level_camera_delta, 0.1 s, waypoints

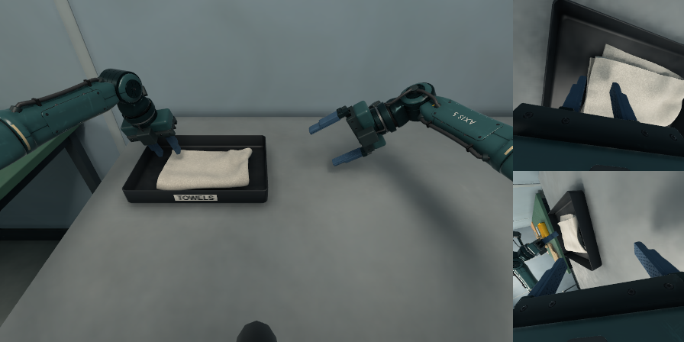R 173 354 518, -78 61 13, 61 79 -1, 110. L -235 390 550, 16 94 29, 99 -16 0, 40. Base. Head 0 40. Camera 1252, 0 64 77, 100 0 0

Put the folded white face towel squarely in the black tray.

R500499499 L499504500500500500504 B500499500 E500502
